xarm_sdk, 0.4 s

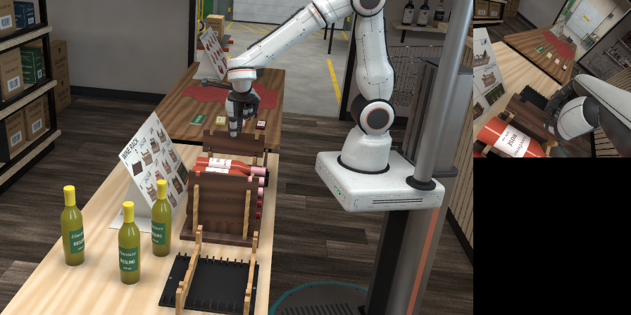R 458 -205 269, -1 -2 -100, -28 -96 2, 5, tips 21 52 176, 33 79 178, 7 79 178, -15 61 79, -31 60 72. Base. Camera 796 1380 897, -20 -89 -41, -98 19 6
arm.set_servo_cartesian([458.3, -205.3, 268.7, 178.9, 0.2, -16.3])
arm.set_gripper_position(33)
arm.move_thumb(21.4, 52.3, 176.3)
arm.move_index(33.0, 79.0, 178.0)
arm.move_middle(7.4, 78.8, 178.0)
arm.move_ring(-14.7, 60.9, 79.2)
arm.move_little(-31.2, 59.8, 72.3)
base.move(0.0, 0.0, 0.0)

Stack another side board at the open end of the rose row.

arm.set_servo_cartesian([457.9, -205.4, 245.2, 178.9, 0.1, -16.3])
arm.set_gripper_position(0)
arm.move_thumb(22.4, 91.3, 159.3)
arm.move_index(29.2, 58.4, 169.3)
arm.move_middle(7.4, 59.5, 167.0)
arm.move_ring(-14.3, 60.7, 79.1)
arm.move_little(-30.5, 59.7, 72.5)
